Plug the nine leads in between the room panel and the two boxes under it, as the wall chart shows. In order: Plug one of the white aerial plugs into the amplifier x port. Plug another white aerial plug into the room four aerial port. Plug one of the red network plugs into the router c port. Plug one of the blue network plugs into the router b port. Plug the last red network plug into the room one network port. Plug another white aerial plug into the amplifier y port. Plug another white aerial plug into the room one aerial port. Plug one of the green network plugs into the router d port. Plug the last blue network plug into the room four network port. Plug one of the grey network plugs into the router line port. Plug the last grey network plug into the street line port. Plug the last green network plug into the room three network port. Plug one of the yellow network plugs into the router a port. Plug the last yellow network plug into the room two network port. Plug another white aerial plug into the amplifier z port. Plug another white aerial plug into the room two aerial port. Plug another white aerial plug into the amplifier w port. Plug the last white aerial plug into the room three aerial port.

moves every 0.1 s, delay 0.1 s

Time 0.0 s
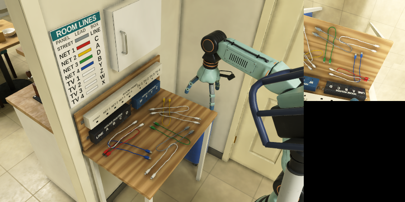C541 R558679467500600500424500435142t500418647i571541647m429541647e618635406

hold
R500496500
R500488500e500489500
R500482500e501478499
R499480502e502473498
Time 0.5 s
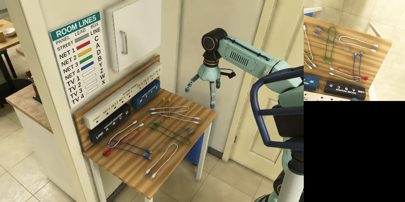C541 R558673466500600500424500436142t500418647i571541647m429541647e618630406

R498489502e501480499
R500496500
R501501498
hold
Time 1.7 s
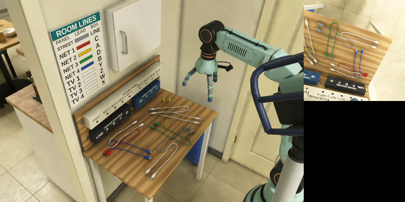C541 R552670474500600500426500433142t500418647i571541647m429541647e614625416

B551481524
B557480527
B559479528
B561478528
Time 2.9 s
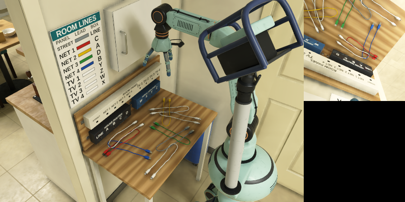C541 R511671516501600500440500420142t500418647i571541647m429541647e584625469

hold
hold
hold
hold
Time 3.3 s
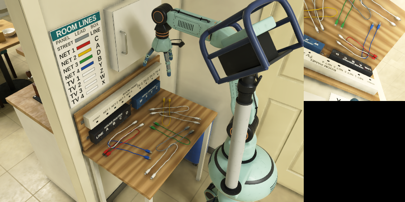C541 R511671515500600500440500420142t500418647i571541647m429541647e583625470

hold
hold
R501499504500501500500t500504500i496498500m504498500
R500500511500503500500t500512500i490494500m510494500
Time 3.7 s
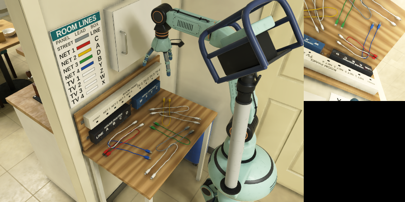C541 R511670516500600500440500420142t500419647i570540647m430540647e583625471

R500510517498505500500i490494500m510494500
R500523521495507499500t500510499i491495499m509495499
R501532524492509499500t500507500i491495500m509495500
R501535525491510501500t500506500i490495500m510495500
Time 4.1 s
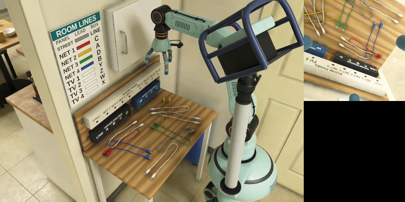C541 R511677523501600495433497425120t500431647i559534647m441534647e580626474

R501534523491511502500t500505500i490494500m510494500
R502533521490512503500t500506500i490494500m510494500
R501531520490512504500t500507500i490494500m510494500
R501529519491512505500t500508500i490494500m510494500
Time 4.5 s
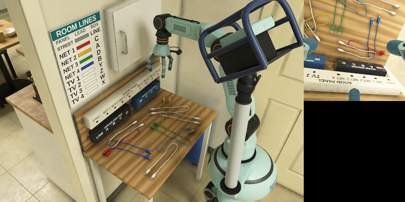C541 R512692533496598480422484439098t500439647i547527647m453527647e576630482

R502528518492512505500t500508500i490494500m510494500
R502527517492512505500t500509500i490494500m510494500
R501526516492512505500t500509500i490494500m510494500
R501526516492512505500t500509500i489494500m511494500
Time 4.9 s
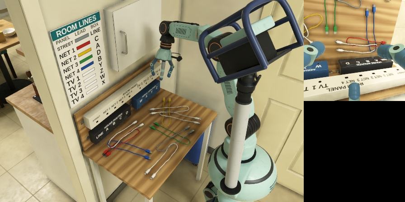C541 R512704540484594469414471457073t500449647i536521647m464521647e575633490

R502524515492512505500t500512500i489494500m511494500
R502524515492513506500t500512500i489494500m511494500
R502523514492513505500t500512500i490494500m510494500
R502523514493513505500t500512500i495497500m505497500
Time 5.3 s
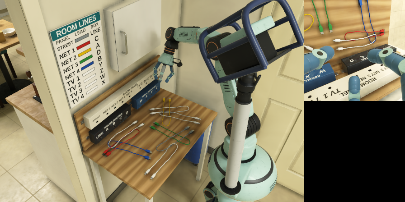C541 R512715546470587462411460478046t500462647i524514647m476514647e574636497

R501523514493513505500t500512500i496498500m504498500
R501523514493514505500t500507500i498499499m502499499
R502523514493514505500t500507497i488493495m512493495
R502522513493514504500t500505500i499499500m501499500
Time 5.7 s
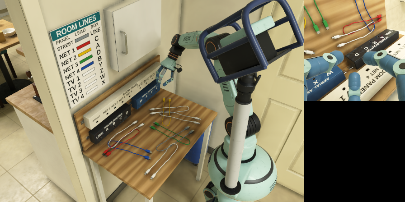C541 R512724552456580460412453501030t500475647i519511647m481511647e575640504

R502523513493514504500t500507497i492495496m508495496
R501523513493514504500t500513495i487492492m513492492
R501523513494514504500t500500501i504502502m496502502
R501524514494514504500i508505504m492505504
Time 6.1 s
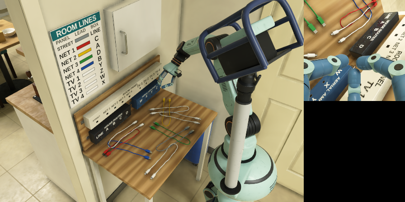C541 R513734558443573462418449525005t500485643i507504641m493504641e576644511

R502524514494514503500
R501524514494514503500
R501524514494514503500
R501526514494514502500
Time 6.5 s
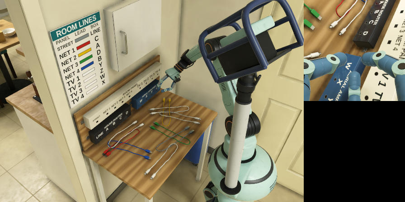C541 R513745564432567469428449546025t500479647i518510647m482510647e577649517

R501527515494515502500
R501528516494515502500
R502529516494515501500
R501531516494515501500
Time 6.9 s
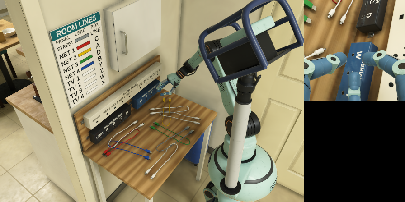C541 R513757571425562478442452566026t500479647i518511647m482511647e577656524

R501534516495514501500
R501536517495514500500
R501539517495514500500
R501540515495512500500
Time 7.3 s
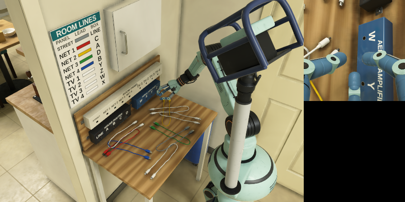C541 R513772579421560489458459581026t500479647i518511647m482511647e576665531

R501536512496509500500
R500531509497507499500
R500523504
R500515501
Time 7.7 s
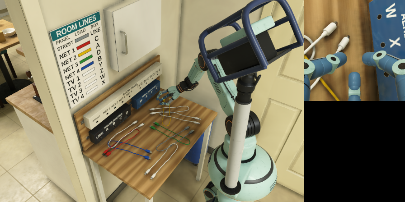C541 R513787584420560495468464588026t500479647i518511647m482511647e575677537

R501508500500500500500
hold
R500500500
hold
R498501500
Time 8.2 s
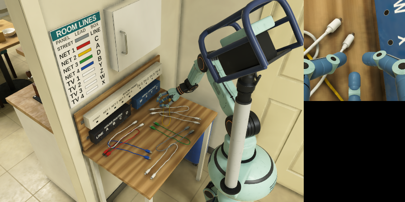C541 R514790584420560495468464588026t500479647i518511647m482511647e574680539

R489504497499496500500
R479507493499491500500
R474508492500489500500
R476509492500490500500
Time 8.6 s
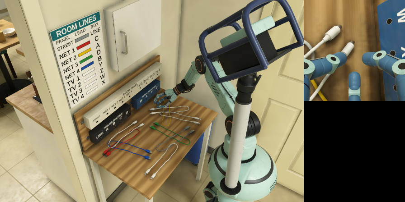C541 R506793581421560486458465584026t500479647i518511647m482511647e570685539

R483511495500493500500
R491513498
R496512499500500500500
R498509500
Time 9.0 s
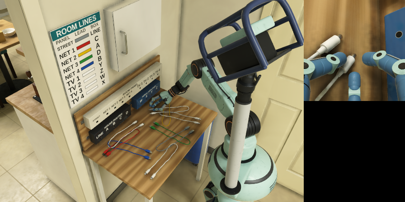C541 R501797580422560481453465581026t500479647i518511647m482511647e567691540

R499507500
R500506500
R500506500
hold
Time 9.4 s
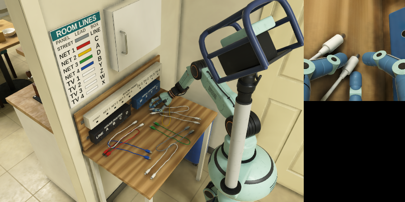C541 R501799580422560482454465581024t500481646i518511647m484512646e567693540

Rt500497501m496498501
hold
Rt500507501i492495500m507493501
Rt500518496i491494500m513489494
Rm512490494
Rt500510498m507491495
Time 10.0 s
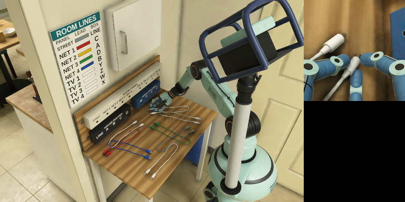C541 R501800580422560482454465581013t500487646i513508647m489510647e567693540

Rt500506498m506488494
Ri497499499
Rt500504498i495498499m507487494
Ri494498498
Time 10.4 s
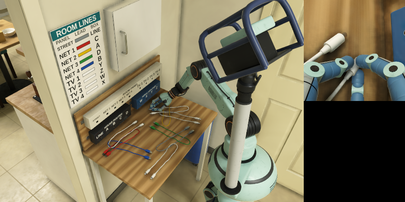C541 R501800580422560482454465581009t500490646i510505647m489512646e567693540

Ri494498498
Ri493498497m508488494
hold
hold
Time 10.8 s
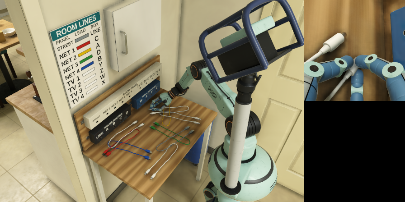C541 R501800580422560482454465581009t500490646i509505647m489512646e567693540

R500504499
R500505499
hold
R499504500i499500499
R499501500i499500498
R500498499
R500494499i498499498
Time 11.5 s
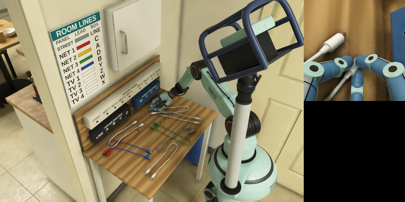C541 R501800580422560482454465581009t500489647i509505646m489511646e567693540

R500490500t500508497i498499499
R500488500t500511496i498499500
R500489500
R500493500
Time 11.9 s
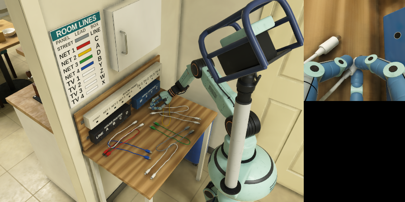C541 R501795580422560482454465581008t500489647i508505646m489511646e567690539

hold
R500500500
hold
hold
R505496501500502500500
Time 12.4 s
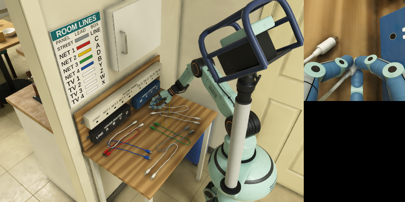C541 R501794580422560482454465581008t500490648i508505646m489511646e567689539

R511491502500504500500
R515488503501507500500
R515488502501510500500
R515488502501513500500
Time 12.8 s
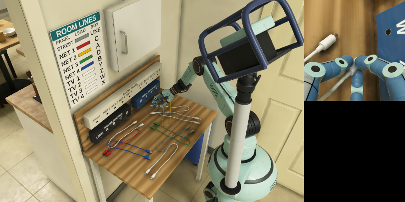C541 R505791581421560487459464584008t500490648i508505646m489511646e570684538

R516488501501515500500
R515488500501516500500
R512488498501516500500
R504492493501516500500
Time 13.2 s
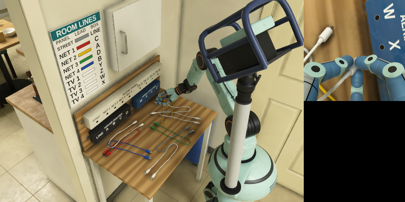C541 R512785582420560508481463591008t500490648i508505646m489511646e573671533

R496496488501516500500
R489500487501515499500
R486501489501515499500
R485502495501514499500
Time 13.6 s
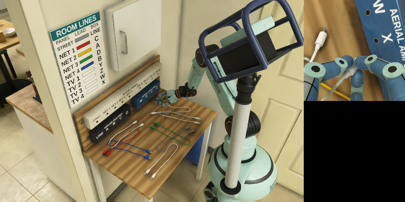C541 R510784578425560527502461592008t500490648i508505646m489511646e567665527

R485503502501511500500
R486503506501508500500
R488502507500507500500
R492501505
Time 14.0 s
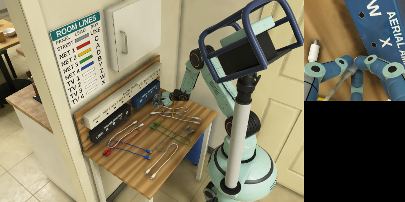C541 R504785579430560539516460590008t500490648i508505646m489511646e561666524

R495500504
hold
hold
hold
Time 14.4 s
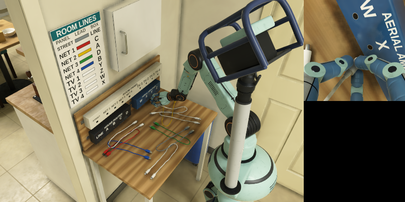C541 R502785580431560540518460590008t500490648i508505646m489511646e560667524

R499500500
R496500502501501500500
R493501505
R491501506501501501500
R491500506
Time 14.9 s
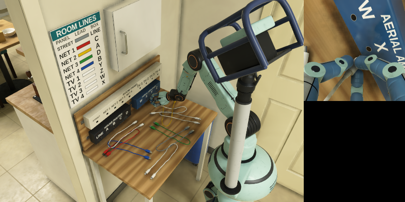C541 R500785581432560542519460589008t500490648i508505646m489511646e559667524

R494500505
R497500503
hold
hold
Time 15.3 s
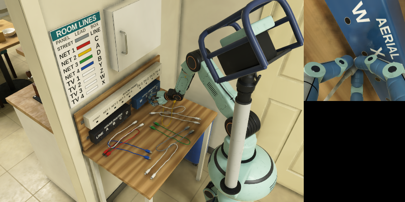C541 R497785584431559542520459589008t500490648i508505646m489511646e558669524

hold
hold
R497498502500500499500
R495497503499501499500
